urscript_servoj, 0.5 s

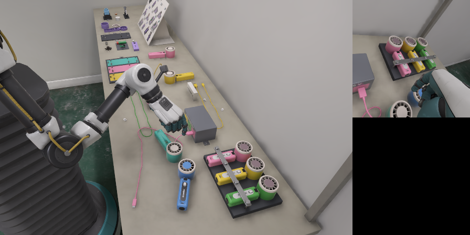R joints 5 25 110 -10 -102 80, 406 -434 137, 11 3 -99, 18 -98 -1, 49, tips 15 2 125, 15 90 125, 6 43 74, -10 41 66, -21 39 60. Torso joints 410. Base. Camera -40 -865 729, 55 51 -66, 69 -72 1
servoj([0.0862, 0.4349, 1.9146, -0.1795, -1.7746, 1.3916])
rq_move(124)
set_thumb([0.015, 0.002, 0.125])
set_index([0.015, 0.090, 0.125])
set_middle([0.006, 0.043, 0.074])
set_ring([-0.010, 0.041, 0.066])
set_little([-0.021, 0.039, 0.060])
set_torso([0.410])
set_base([0.000, 0.000, 0.0000])

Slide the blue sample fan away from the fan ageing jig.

servoj([0.0909, 0.4236, 1.9160, -0.1933, -1.7788, 1.3838])
set_thumb([0.015, 0.002, 0.124])
set_little([-0.021, 0.040, 0.059])
set_base([-0.040, -0.071, 0.0039])
